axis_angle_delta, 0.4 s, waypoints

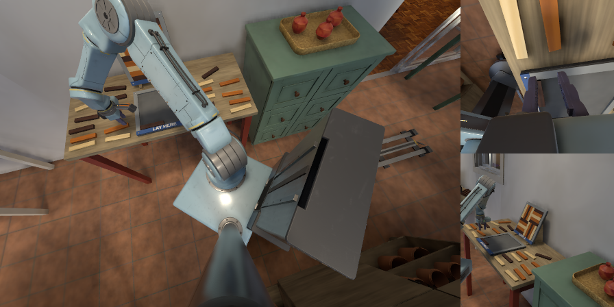R 590 24 79, 0 0 -100, 74 -67 0, 30. Camera -33 135 686, 17 -32 -93, -88 -48 0

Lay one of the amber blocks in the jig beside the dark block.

position: 6.0 3.6 -2.5; rotation: -0.11 0.01 0.99 2.7
